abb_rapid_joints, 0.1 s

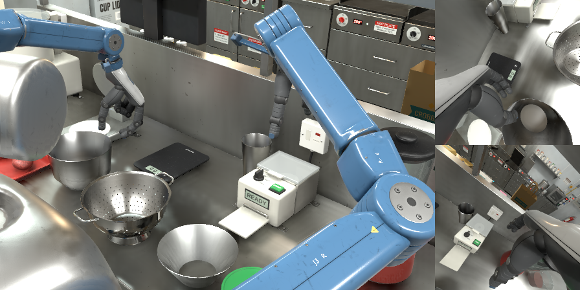R joints 93 15 -65 84 55 -99 59, 833 34 377, 0 0 -100, 100 0 0, 136, tips 21 -16 175, 33 148 177, 9 149 178, -14 57 94, -30 55 85. L joints -52 129 27 68 130 -64 -34, 747 631 175, -39 23 -89, -77 44 45, 50, tips 22 -31 177, 34 -102 178, 9 -102 178, -14 -57 94, -30 -55 85. Torso joints 405. Camera -124 -545 906, 67 57 -48, 66 -75 2
T_ROB_R: MoveAbsJ [92.5,14.6,-64.8,83.6,54.6,-99.0,58.5], vmax, fine, tool0;
T_ROB_R: g_MoveTo 136.3;
T_ROB_R: Set_thumb [21.3,-15.8,175.2];
T_ROB_R: Set_index [33.1,147.8,177.3];
T_ROB_R: Set_middle [8.8,149.1,178.0];
T_ROB_R: Set_ring [-14.2,56.5,93.7];
T_ROB_R: Set_little [-30.0,55.5,84.5];
T_ROB_L: MoveAbsJ [-52.1,129.1,27.2,67.8,130.3,-63.6,-33.7], vmax, fine, tool0;
T_ROB_L: g_MoveTo 49.7;
T_ROB_L: Set_thumb [21.5,-31.0,177.0];
T_ROB_L: Set_index [33.5,-101.9,178.0];
T_ROB_L: Set_middle [8.6,-102.0,177.9];
T_ROB_L: Set_ring [-14.3,-57.0,93.7];
T_ROB_L: Set_little [-30.3,-55.3,84.5];
Set_torso [405.0];

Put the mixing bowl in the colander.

T_ROB_R: Set_thumb [21.2,-15.5,175.3];
T_ROB_R: Set_index [32.9,148.4,177.0];
T_ROB_R: Set_middle [8.9,149.1,178.0];
T_ROB_R: Set_ring [-14.4,56.6,93.8];
T_ROB_R: Set_little [-29.8,55.3,84.7];
T_ROB_L: MoveAbsJ [-53.9,128.1,27.2,68.5,129.7,-61.4,-34.0], vmax, fine, tool0;
T_ROB_L: g_MoveTo 31.1;
T_ROB_L: Set_thumb [21.5,-42.0,177.0];
T_ROB_L: Set_index [33.6,-91.9,178.0];
T_ROB_L: Set_middle [8.6,-92.0,177.9];
T_ROB_L: Set_ring [-13.7,-57.3,93.6];
T_ROB_L: Set_little [-29.9,-55.3,84.3];
